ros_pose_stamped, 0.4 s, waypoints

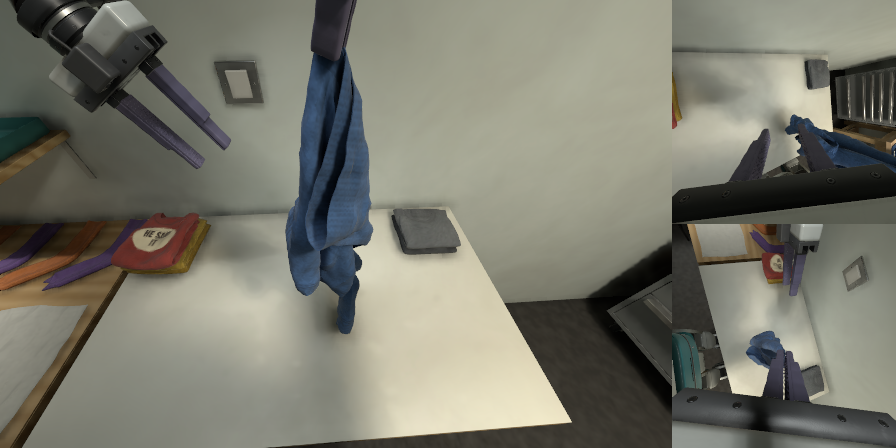R 401 21 530, 28 23 -93, 93 -29 21, 4. L 495 223 370, 6 -52 -85, 9 -85 52, 50. Base. Head 3 46. Camera 151 4 566, 70 3 -72, 5 -100 0
right_pose: {position: {x: 0.4011, y: 0.0208, z: 0.5299}, orientation: {x: -0.783, y: -0.595, z: -0.184, w: 0.007}}
right_gripper: {position: 0.0036}
left_pose: {position: {x: 0.4950, y: 0.2227, z: 0.3701}, orientation: {x: 0.961, y: 0.053, z: 0.014, w: 0.270}}
left_gripper: {position: 0.0502}
base: {forward: 0.0000, left: 0.0000, turn_left: 0.000}
head: {pan: 0.050, tilt: 0.798}

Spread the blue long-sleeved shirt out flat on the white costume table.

right_pose: {position: {x: 0.4011, y: 0.0207, z: 0.5304}, orientation: {x: -0.783, y: -0.595, z: -0.184, w: 0.007}}
right_gripper: {position: 0.0061}
left_pose: {position: {x: 0.4943, y: 0.2225, z: 0.3708}, orientation: {x: 0.962, y: 0.053, z: 0.016, w: 0.267}}
base: {forward: 0.0001, left: 0.0000, turn_left: 0.000}
